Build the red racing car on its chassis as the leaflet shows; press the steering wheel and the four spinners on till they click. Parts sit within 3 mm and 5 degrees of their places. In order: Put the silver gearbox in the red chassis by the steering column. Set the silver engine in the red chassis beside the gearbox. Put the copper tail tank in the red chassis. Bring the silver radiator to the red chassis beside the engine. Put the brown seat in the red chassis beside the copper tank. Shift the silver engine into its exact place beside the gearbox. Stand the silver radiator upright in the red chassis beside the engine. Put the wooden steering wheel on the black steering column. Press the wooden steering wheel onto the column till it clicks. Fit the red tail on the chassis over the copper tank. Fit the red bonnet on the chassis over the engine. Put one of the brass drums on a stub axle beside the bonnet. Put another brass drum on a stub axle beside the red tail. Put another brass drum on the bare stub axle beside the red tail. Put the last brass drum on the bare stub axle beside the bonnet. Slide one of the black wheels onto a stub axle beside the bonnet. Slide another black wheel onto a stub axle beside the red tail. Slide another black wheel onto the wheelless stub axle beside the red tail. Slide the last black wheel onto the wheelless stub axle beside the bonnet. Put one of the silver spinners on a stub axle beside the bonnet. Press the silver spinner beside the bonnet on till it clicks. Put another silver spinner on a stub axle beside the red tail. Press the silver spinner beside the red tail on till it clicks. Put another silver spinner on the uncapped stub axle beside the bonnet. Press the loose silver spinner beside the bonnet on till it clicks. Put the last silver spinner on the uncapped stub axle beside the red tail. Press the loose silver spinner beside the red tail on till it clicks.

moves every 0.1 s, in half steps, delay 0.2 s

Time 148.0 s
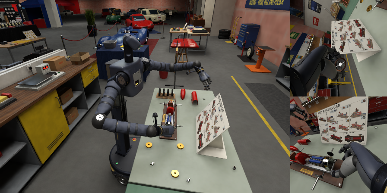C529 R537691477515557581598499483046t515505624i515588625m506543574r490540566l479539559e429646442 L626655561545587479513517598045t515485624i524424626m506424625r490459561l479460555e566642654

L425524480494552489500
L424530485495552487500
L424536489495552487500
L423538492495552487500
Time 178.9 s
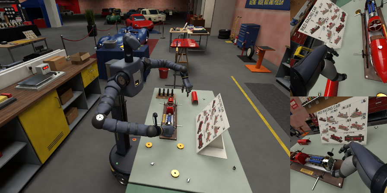C529 R537691477515557581598499483046t515505624i515588625m506543574r490540566l479539559e429646442 L591683586495600502459496591046t515495625i515411626m506457574r490460566l479461560e549638679

L565530557504444499500
L565524562503444497500
L562520567502446495500
L559518568500446494500
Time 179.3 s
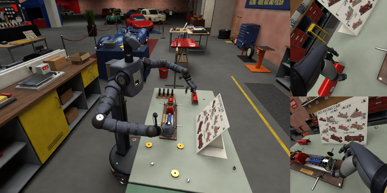C529 R537691477515557581598498483046t515505624i515588625m506543574r490540566l479539559e429646442 L606690597493600502425494566046t515495625i515411626m506457574r490460566l479461560e547639680

L556518567499450492500
L544522557499460492500
L529524540500470494500
L514516521
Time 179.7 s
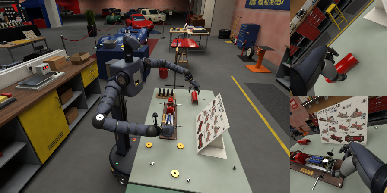C529 R537691477515557581598498483046t515505624i515588625m506543574r490540566l479539559e429646442 L619694612497600500405497531046t515495625i515411626m506457574r490460566l479461560e546639681

L504506505
hold
L500500500500500500500
L500504500
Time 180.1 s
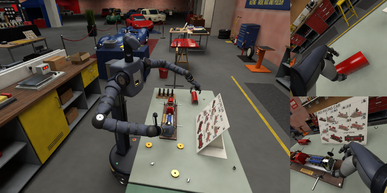C529 R537691477515557581598499483046t515505624i515588625m506543574r490540566l479539559e429646442 L624698618500600500402500518046t515495625i515411626m506457574r490460566l479461560e545640682

L499522503
L499544504502500499500
L499550503
L498544501
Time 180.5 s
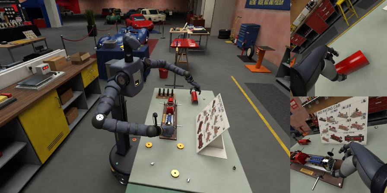C529 R537691477515557581598498483046t515505624i515588625m506543574r490540566l479539559e429646442 L624701618500600500402500518046t515495625i515411626m506457574r490460566l479461560e545640681

L500534500
L500526500
L500514500
hold
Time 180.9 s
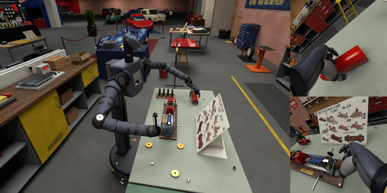C529 R537691477515557581598499483046t515505624i515588625m506543574r490540566l479539559e429646442 L623710618500600500402500518046t515495625i515411626m506457574r490460566l479461560e545644680

hold
L499508503t500496500i500504500
L499510503
L499510503t500496500i500504500
Lt500496500i500504500
